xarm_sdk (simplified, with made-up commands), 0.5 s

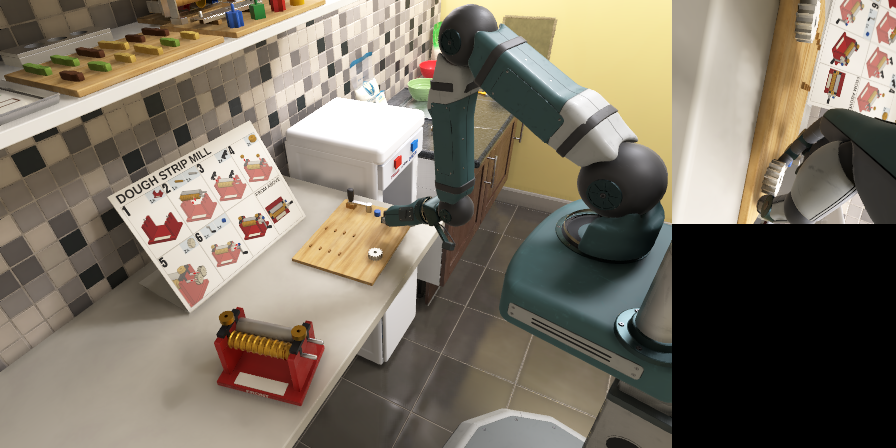R 535 -78 883, 53 -61 -59, 76 65 0, 23, tips 15 21 124, 15 73 125, 7 43 74. Base. Camera -51 699 1585, 59 -55 -59, -72 -69 -8
arm.set_servo_cartesian([534.9, -77.9, 882.8, -179.8, 54.2, 130.9])
arm.set_gripper_position(200)
arm.move_thumb(14.5, 20.8, 124.0)
arm.move_index(15.0, 73.2, 125.2)
arm.move_middle(6.5, 43.5, 73.7)
base.move(0.0, 0.0, 0.0)

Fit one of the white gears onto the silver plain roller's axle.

arm.set_servo_cartesian([534.8, -77.7, 883.2, -179.9, 54.1, 130.9])
arm.set_gripper_position(12)
arm.move_thumb(15.2, 27.0, 124.0)
arm.move_index(15.1, 64.0, 125.3)
arm.move_middle(6.5, 43.5, 73.9)
